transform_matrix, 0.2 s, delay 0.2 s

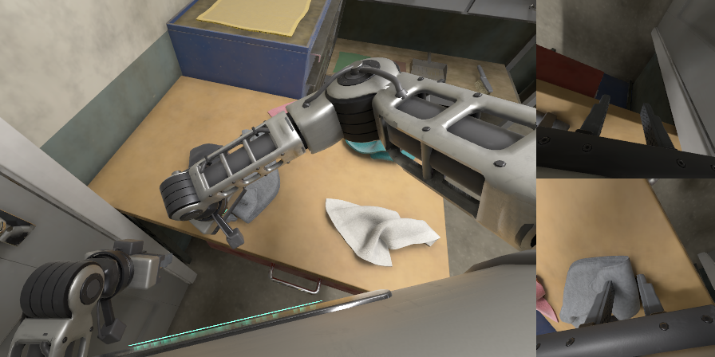R 359 9 825, 26 -32 -91, -57 71 -42, 34. L 281 192 833, 39 -12 -91, 29 96 0, 46. Base. Head -12 57. Camera 108 -14 1337, 53 -11 -84, -20 -98 0
right matrix: -0.781 -0.567 0.262 0.359 -0.625 0.710 -0.324 0.009 -0.002 -0.417 -0.909 0.825; gripper: 0.034
left matrix: -0.874 0.290 0.390 0.281 0.265 0.957 -0.117 0.192 -0.407 0.001 -0.913 0.833; gripper: 0.046
base: 0.000 0.000 0.000
head: -0.201 1.001

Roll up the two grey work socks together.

right matrix: -0.782 -0.565 0.263 0.360 -0.624 0.711 -0.325 0.007 -0.003 -0.418 -0.908 0.821; gripper: 0.017
head: -0.199 1.001
